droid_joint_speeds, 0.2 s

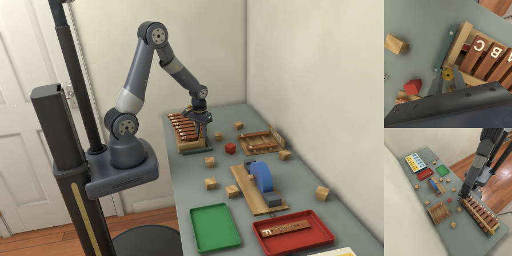R joints -12 37 104 0 39 164, 434 78 85, -1 0 -100, -47 89 0, 27. Torso joints 525. Base. Camera -17 -1040 737, 30 84 -45, 92 -38 -9

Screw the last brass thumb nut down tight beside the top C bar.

[0.00, 0.00, -0.01, 0.00, 0.02, 0.03, 0.83, 0.000, 0.000, 0.000, 0.00]
